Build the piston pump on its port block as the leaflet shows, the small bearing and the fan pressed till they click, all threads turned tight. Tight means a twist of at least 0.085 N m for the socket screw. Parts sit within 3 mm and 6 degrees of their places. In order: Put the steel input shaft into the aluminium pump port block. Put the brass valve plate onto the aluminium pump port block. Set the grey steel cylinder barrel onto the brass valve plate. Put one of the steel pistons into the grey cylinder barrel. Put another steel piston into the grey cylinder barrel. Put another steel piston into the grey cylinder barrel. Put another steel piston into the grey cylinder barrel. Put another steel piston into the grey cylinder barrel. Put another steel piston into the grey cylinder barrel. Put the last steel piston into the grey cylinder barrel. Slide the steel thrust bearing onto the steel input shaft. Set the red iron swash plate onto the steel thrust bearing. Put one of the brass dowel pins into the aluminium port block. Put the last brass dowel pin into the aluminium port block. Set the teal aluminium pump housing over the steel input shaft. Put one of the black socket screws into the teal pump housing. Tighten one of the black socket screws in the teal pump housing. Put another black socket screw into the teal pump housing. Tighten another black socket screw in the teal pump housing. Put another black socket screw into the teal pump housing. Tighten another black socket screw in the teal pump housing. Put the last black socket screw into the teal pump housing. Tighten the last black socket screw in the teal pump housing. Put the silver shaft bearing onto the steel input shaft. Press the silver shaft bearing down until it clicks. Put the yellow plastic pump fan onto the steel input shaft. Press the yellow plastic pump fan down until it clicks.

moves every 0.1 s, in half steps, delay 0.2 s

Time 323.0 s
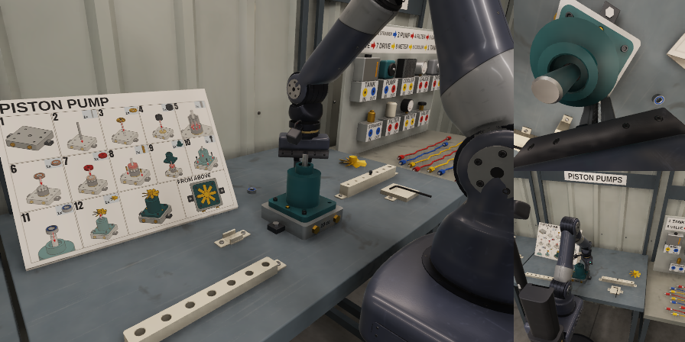C520 R523577430500600499402500521008e554453387

R504496498500564500500
hold
R502494499
R502494499500500500500
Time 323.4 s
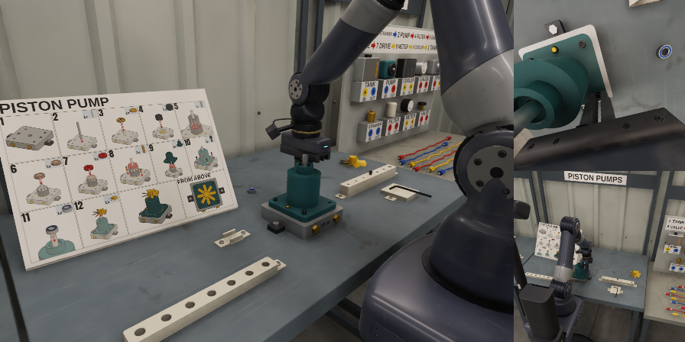C520 R524577430500600499436501577008e555452386

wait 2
R502496499
R502498499500492500510
R500498500500454500505
R499498503500414500500
R498500501500396500500
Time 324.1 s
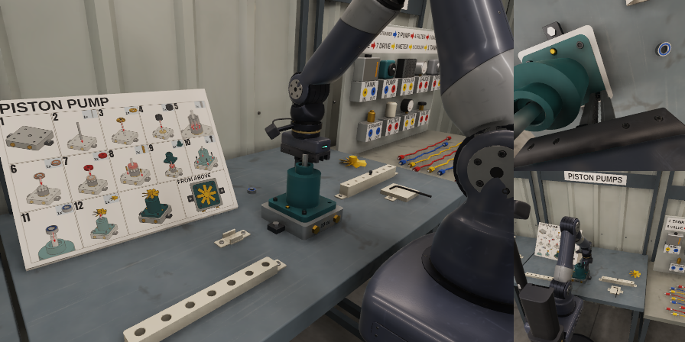C520 R524577430500600499432501574015e555452386

R498500501500392500500
R497500499500392500500
R497500499500392500500
R497500499500392500500
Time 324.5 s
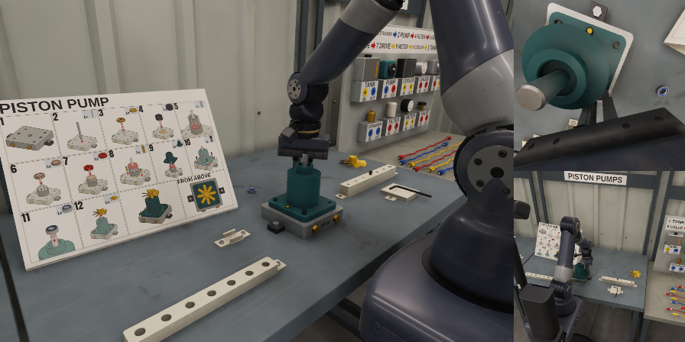C520 R523577430500600499401500516013e554452387

R499500498500408500487
R501500497500484500500
R504498500500564500500
R507498501500602500500
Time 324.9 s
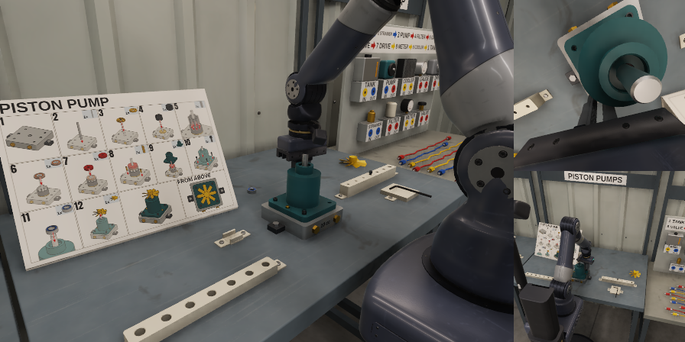C520 R522577430500600499420500441009e554453387

R506498499500608500500
R506498499500608500500
R505498497500608500500
R505498497500608500500
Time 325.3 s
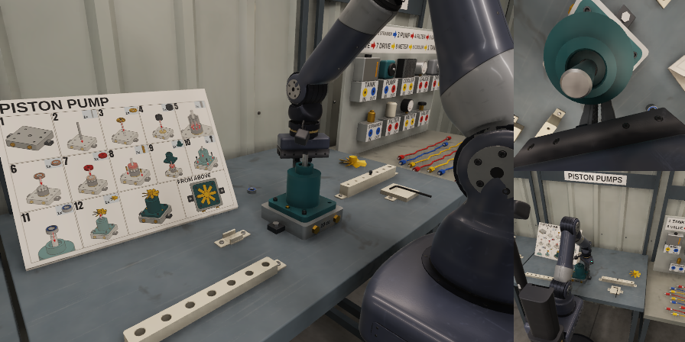C520 R523577430500600499400500500009e554453387

R505498497500592500510
R502498499500518500505
R500498500500436500500
R498500501500398500500
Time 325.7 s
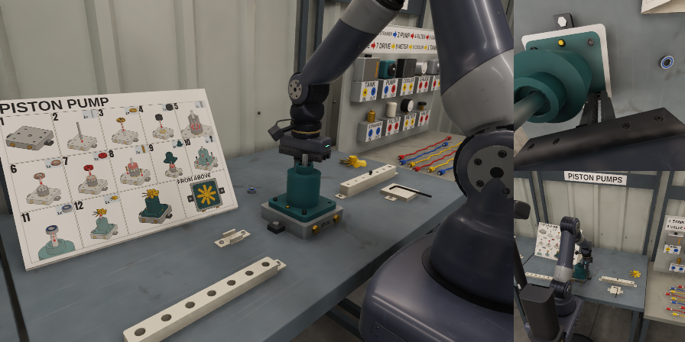C520 R524577430500600499430501571016e555452386

R496500502500392500500
R496500500500392500500
R497498499500392500500
R497498499500392500500
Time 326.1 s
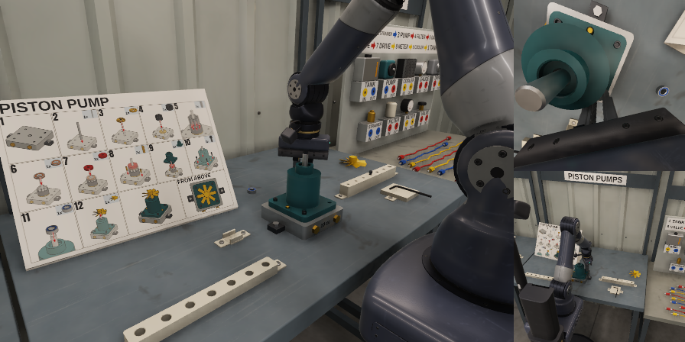C520 R523577430500600499400500505014e554453387

R499498498500406500486
R502500499500482500500
R504500500500564500500
R505500502500600500500
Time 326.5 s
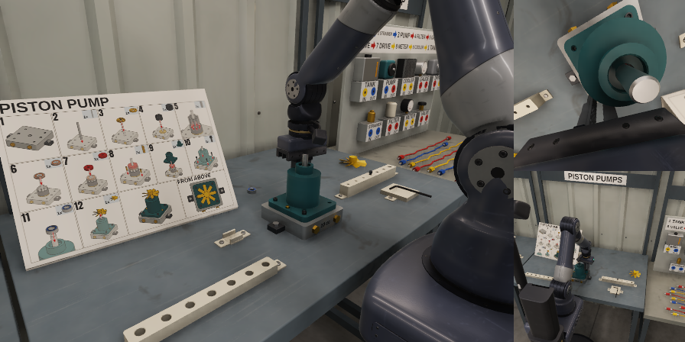C520 R522577430500600499419500442013e554453387

R507500501500610500500
R506500499500608500500
R506500499500608500500
R505500497500608500500
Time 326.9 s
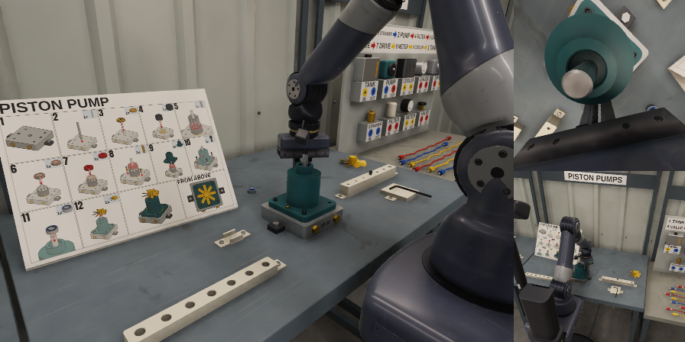C520 R523577430500600499400500500008e554453387

R505500497500594500510
R502500499500518500505
R501500502500436500500
R498498501500398500500
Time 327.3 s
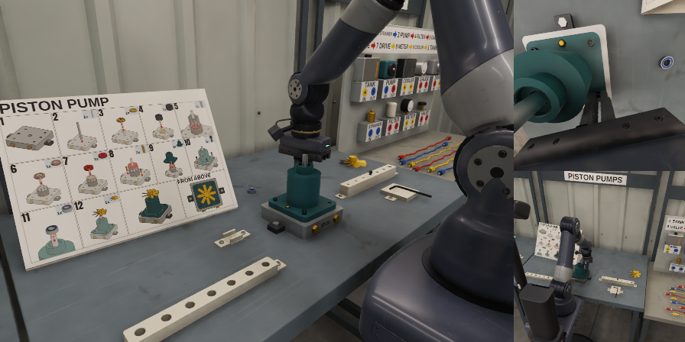C520 R523577430500600499429501570010e554452386

R496498502500392500500
R496498500500392500500
R497500499500390500500
R497500499500390500500
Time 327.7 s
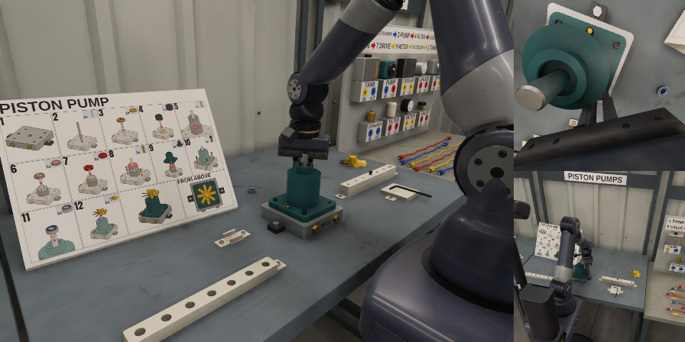C520 R523577430500600499401500516013e554453387

R497500499500406500487
R502498499500482500500
R504498500500566500500
R507498501500602500500
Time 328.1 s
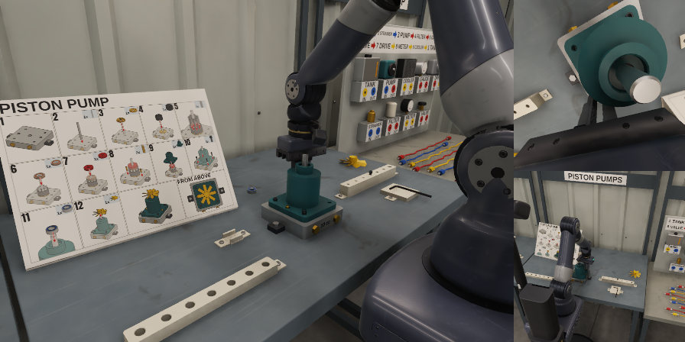C520 R522577430500600499419500441009e554453387

R506498499500608500500
R506498499500610500500
R505498497500608500500
R505498497500608500500
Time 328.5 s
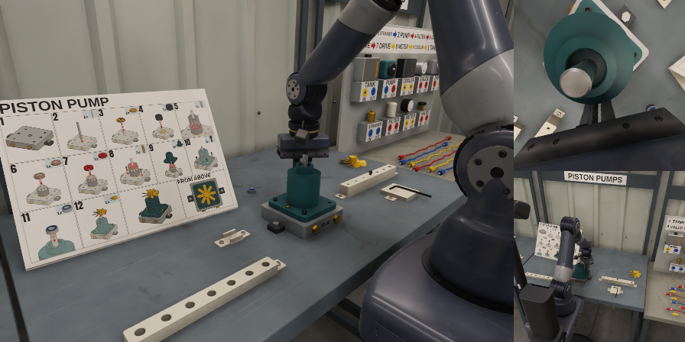C520 R523577430500600499400500500008e554453387

R505498497500594500510
R502498499500518500505
R498498501500436500500
R498500501500398500500
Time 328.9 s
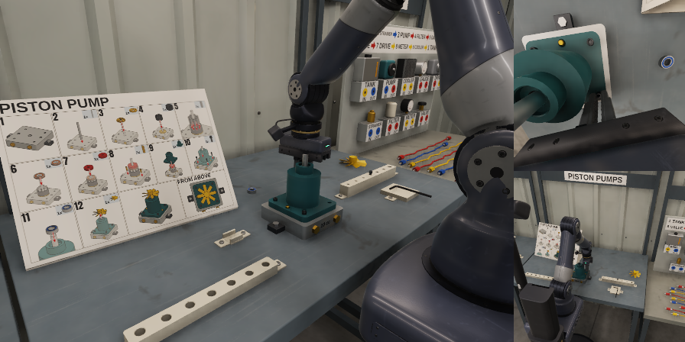C520 R524577430500600499430501571016e554452386

R498500501500390500500
R497500499500392500500
R497498499500392500500
R497498499500390500500
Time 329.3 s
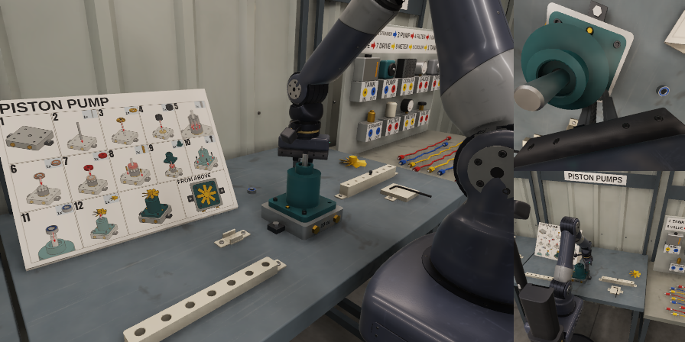C520 R523577430500600499401501516013e554453387

R497500499500406500487
R500500500500484500500
R503498501500564500500
R505498502500600500500
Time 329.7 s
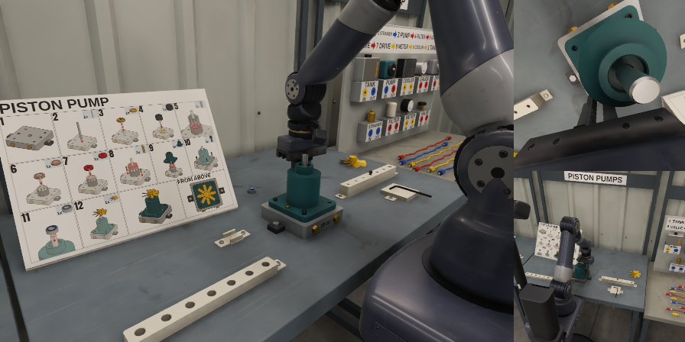C520 R522577430501600499419500442012e554453387

R507498501500608500500
R506498499500610500500
R506498499500608500500
R505498497500608500500
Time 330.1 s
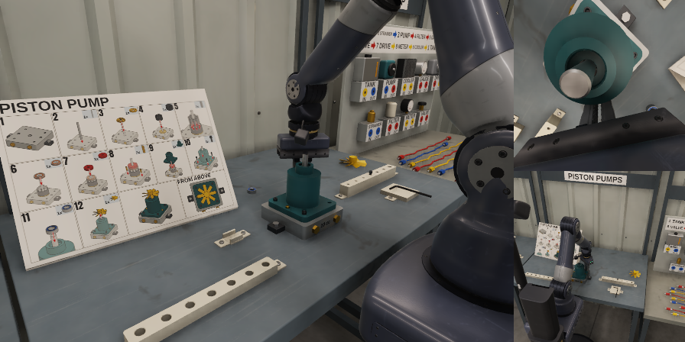C520 R523577430500600499401500510009e554453387

R505498497500600500500
R504498498500562500500
R502498499500522500500
hold
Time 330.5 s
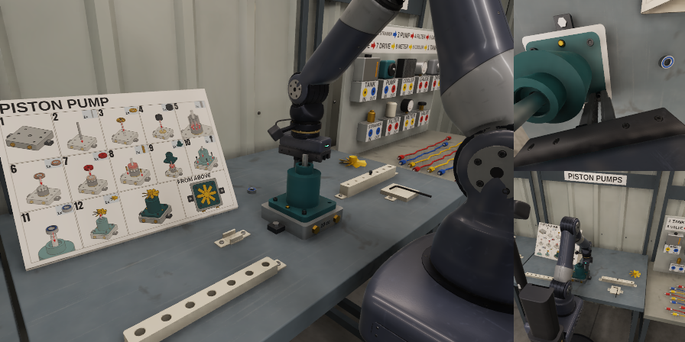C520 R523577430500600499430501572009e554452387

hold
R501498502500454500510
R499498503500410500505
R498498501500392500500
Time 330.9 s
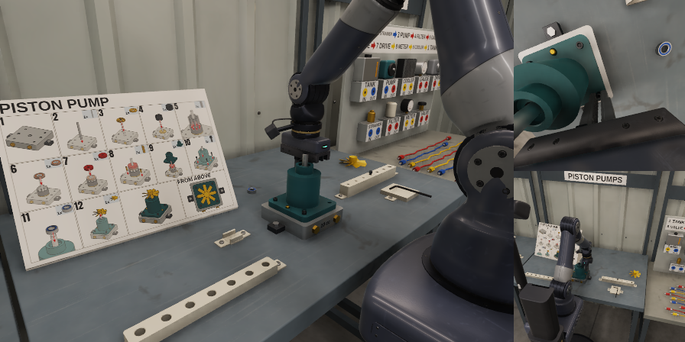C520 R524577430500600499437501578009e554452387

R497500499500392500500
R497500499500392500500
R497500499501390502500
R497498499501392502500
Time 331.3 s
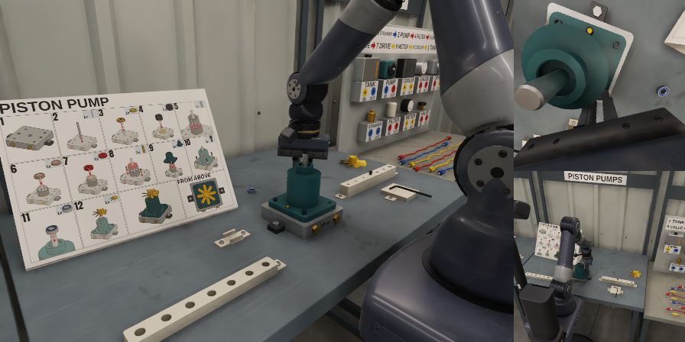C520 R523577430501600499401501516014e554453387

R499498498500408500486
R500498500500482500500
R504500500500564500500
R505500502500602500500
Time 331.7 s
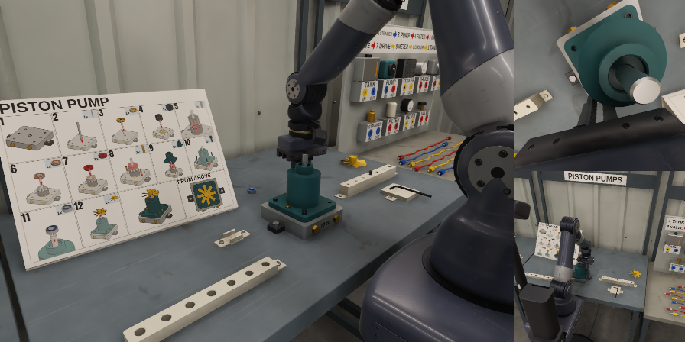C520 R522577430500600499419500442010e554453386

R507500501500608500500
R506500499500608500500
R506500499500608500500
R505500497500610500500
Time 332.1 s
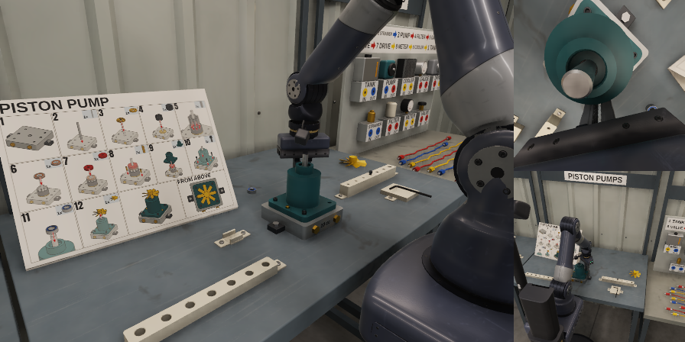C520 R523577430500600499400500500008e554453387

R505500497500594500510
R502500499500516500505
R500500500500436500500
R498498501500398500500
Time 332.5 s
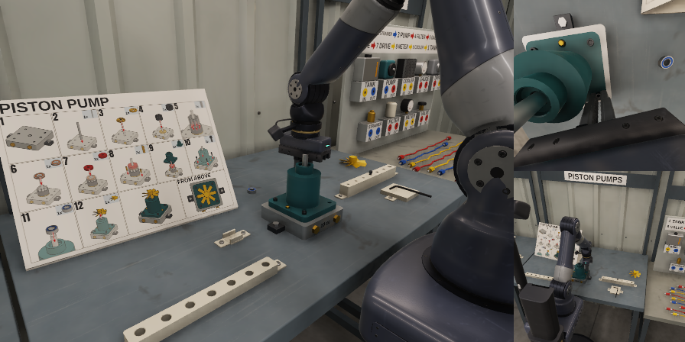C520 R523577430500600499428500570009e554452386

R496498502500392500500
R496500502500392500500
R497500499500392500500
R496498497500392500500
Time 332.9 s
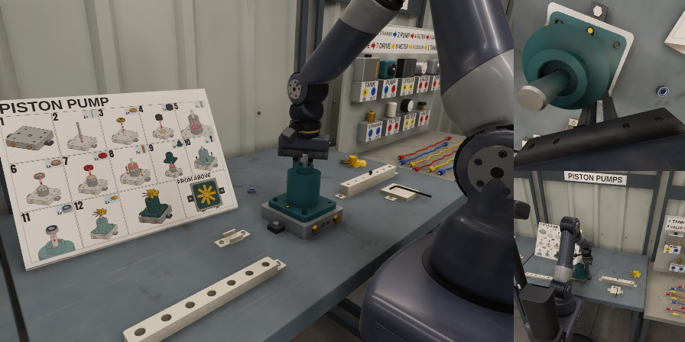C520 R523577430500600499401500515013e554452386

R498498496500406500487
R502500499500482500500
R505500502500564500500
R505500502500602500500
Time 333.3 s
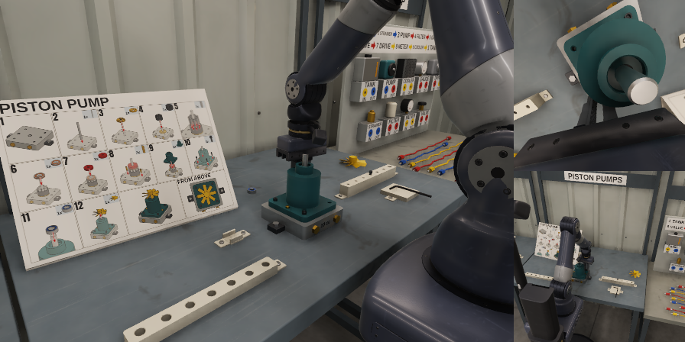C520 R522577430500600499420500440009e554453386

R505500502500610500500
R506500499500610500500
R506500499500608500500
R506500499500608500500
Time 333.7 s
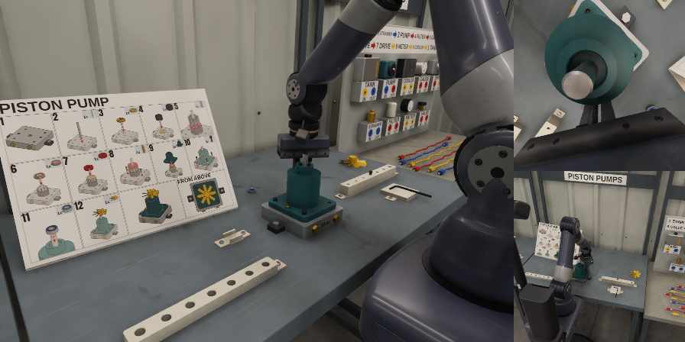C520 R523577430500600499400500500008e554453387

R505500497500594500510
R503500501500518500505
R499498503500438500500
R498498501500398500500
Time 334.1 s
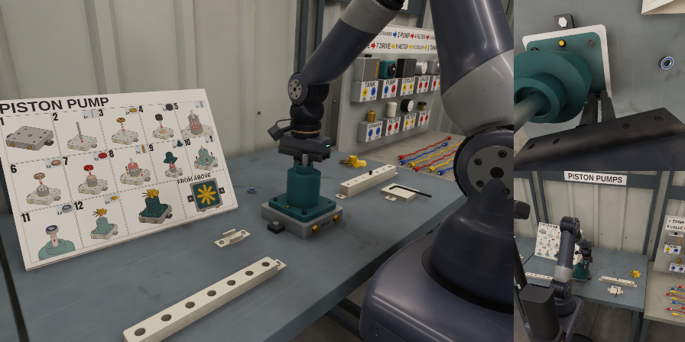C520 R524577430500600499428501570014e554452386

R497500499500390500500
R497500499500390500500
R496498500500392500500
R497498499500394500500
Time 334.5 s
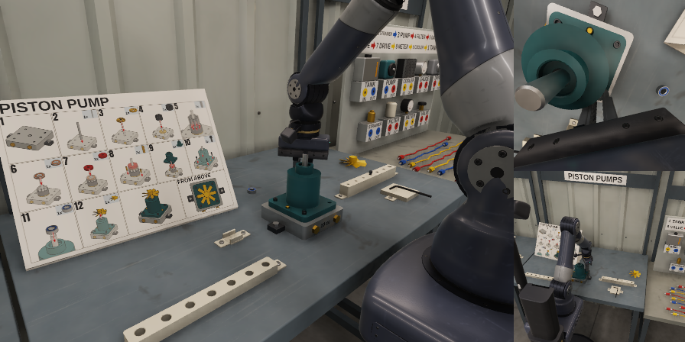C520 R523577430500600499401500515013e554453387

R499500498500406500487
R502500499500482500500
R504500500500564500500
R505500502500602500500
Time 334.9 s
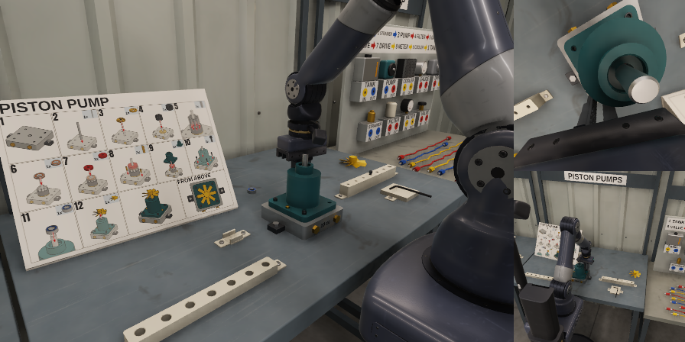C520 R522577430500600499419500442010e554453387

R506500499500608500500
R506500499500608500500
R506500499500608500500
R505498497500608500500
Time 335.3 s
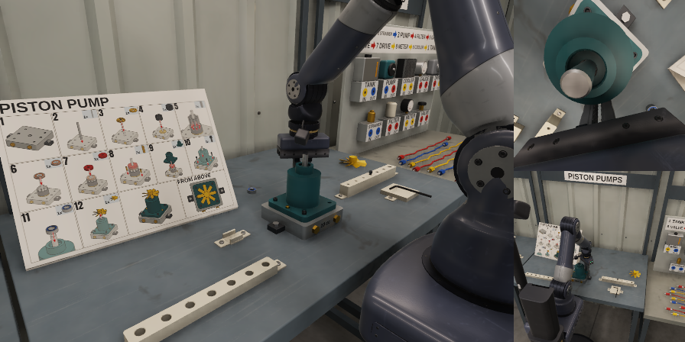C520 R523577430500600499400500500009e554453387

R505498497500592500510
R502498499500516500505
R498498501500436500500
R498500501500400500500
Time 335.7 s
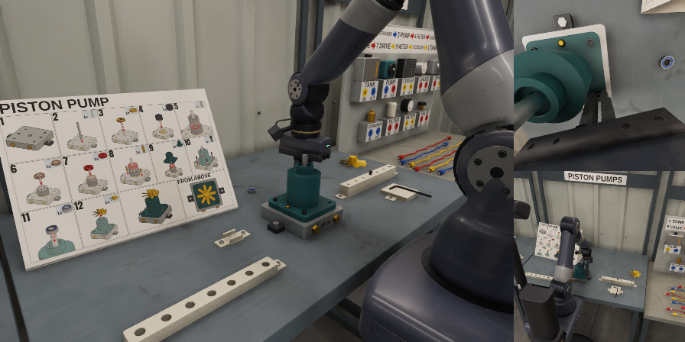C520 R524577430500600499429501570013e554452386

R498500501500392500500
R496500502500392500500
R496500500500392500500
R496498497500392500500
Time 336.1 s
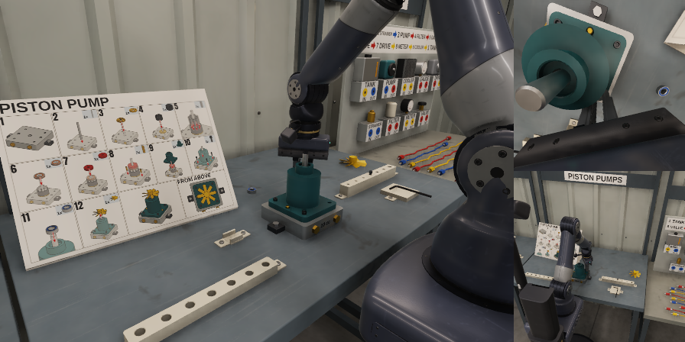C520 R523577430500600499401500516014e554453387

R499498498500406500486
R502498499500482500500
R504500500500564500500
R505500502500602500500
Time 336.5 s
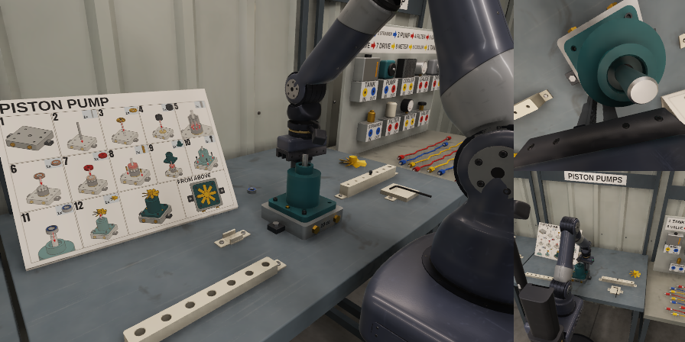C520 R522577430500600499420500440009e554453387

R506500499500608500500
R506500499500610500500
R506500499500610500500
R505500497500608500500
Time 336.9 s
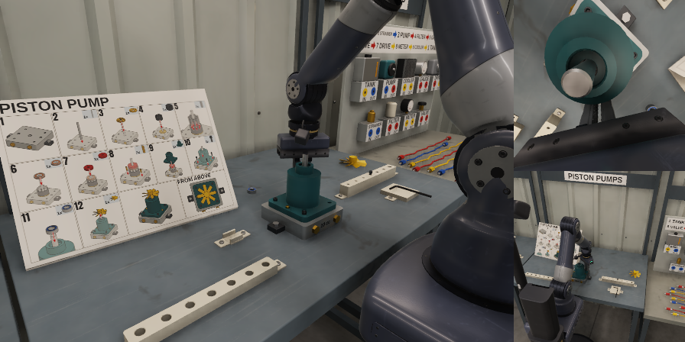C520 R523577430500600499400500499008e554453387

R505500497500592500510
R502500499500518500505
R500500500500436500500
R498498501500400500500
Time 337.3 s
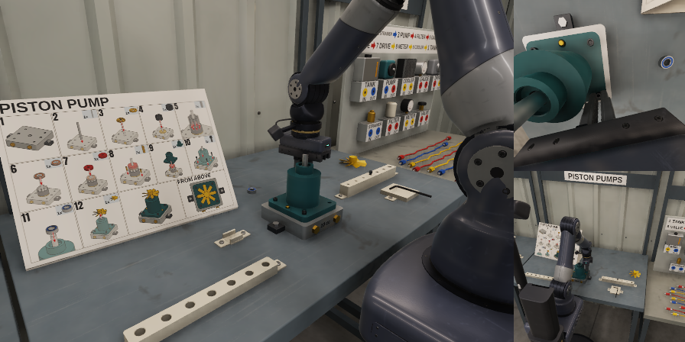C520 R524577430500600499430501571015e554452387

R496498502500392500500
R496500502500390500500
R497500499500390500500
R496498497500392500500
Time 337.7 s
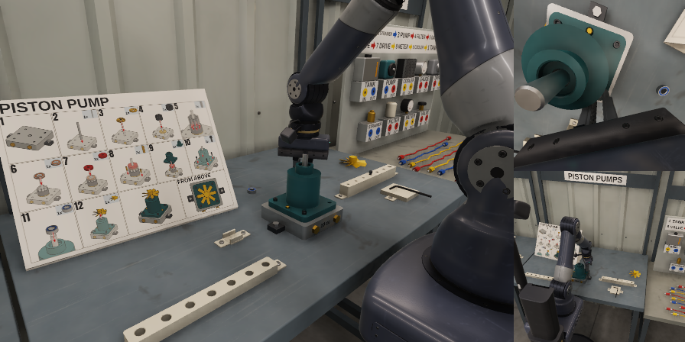C520 R523577430500600499401501516013e554453387

R496498497501406502487
R502498499501482502500
R505500502500564500500
R507500501499602498500
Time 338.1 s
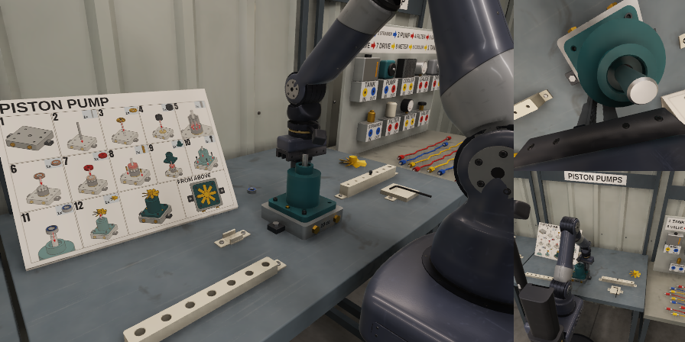C520 R522577430500600499420500441009e554453386

R507500501500610500500
R506500499500608500500
R506500499500608500500
R505500497500608500500
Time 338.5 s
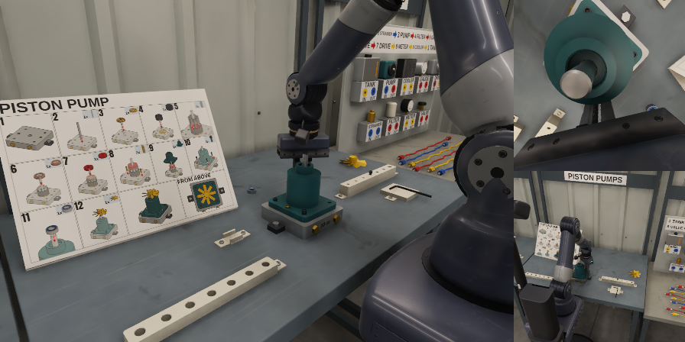C520 R523577430500600499401500510008e554453387

R505500497500602500500
R504500498500564500500
hold
hold
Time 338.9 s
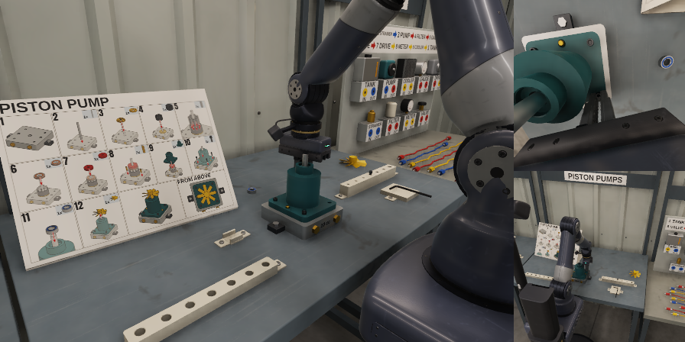C520 R523577430500600499430501571008e554452386

hold
R500498500500454500510
R499498503500410500505
R498500501500392500500
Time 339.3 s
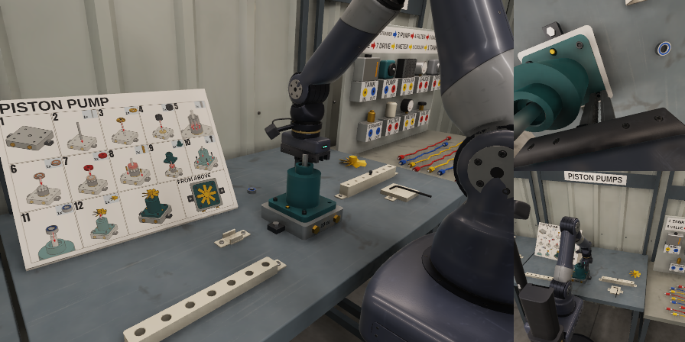C520 R524577430500600499434500575008e554452386

R498500501500392500500
R497498499500392500500
R497498499500392500500
R497500499500392500500
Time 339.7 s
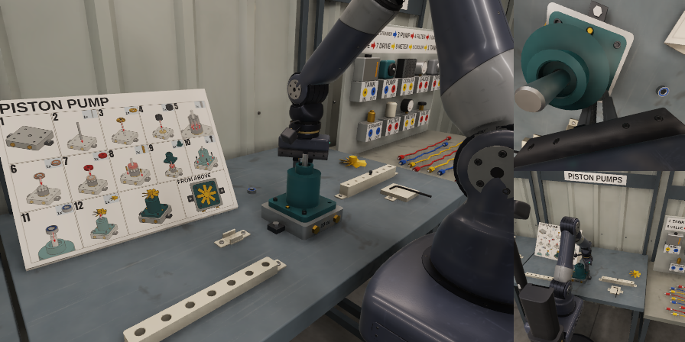C520 R523577430500600499401500515013e554453387

R497500499500406500487
R500500500500482500500
R504498500500564500500
R507498501500602500500
